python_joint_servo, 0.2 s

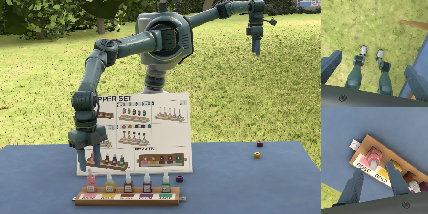R joints 93 133 -122 48 -70 67 133, -160 -746 113, 0 0 -100, 67 75 0, 42. L joints 108 23 -95 91 -74 92 -112, 460 62 350, 0 0 -100, 0 -100 0, 110. Torso joints 478. Base. Camera 187 -1943 612, -9 96 -25, 100 8 -4
right.servo_j([1.620, 2.322, -2.127, 0.833, -1.224, 1.172, 2.320])
right.gripper.move(0.042)
left.servo_j([1.883, 0.402, -1.651, 1.591, -1.283, 1.609, -1.958])
left.gripper.move(0.110)
torso.move(0.478)
base.move(0.000, 0.000, 0.000)

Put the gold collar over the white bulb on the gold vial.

right.servo_j([1.511, 2.360, -2.016, 0.980, -1.242, 1.199, 2.310])
left.servo_j([1.886, 0.400, -1.649, 1.587, -1.280, 1.612, -1.959])
torso.move(0.476)
